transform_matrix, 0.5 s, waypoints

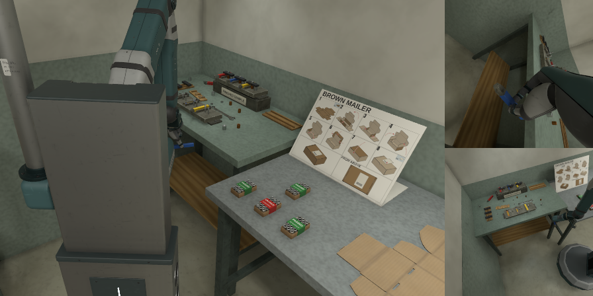R 488 -82 860, 12 -34 -93, 97 24 4, 0, tips 16 36 125, 17 57 126, 7 45 63. Base. Camera -716 -226 1536, 87 -2 -50, 1 -100 4
matrix: -0.214 0.969 0.121 0.488 0.910 0.242 -0.337 -0.082 -0.356 0.038 -0.934 0.860; gripper: 0.000; thumb: 0.016 0.036 0.125; index: 0.017 0.057 0.126; middle: 0.007 0.045 0.063
base: 0.000 0.000 0.000

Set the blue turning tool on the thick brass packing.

matrix: -0.213 0.970 0.120 0.489 0.910 0.242 -0.338 -0.082 -0.357 0.038 -0.933 0.967; thumb: 0.019 0.053 0.118; index: 0.019 0.040 0.119
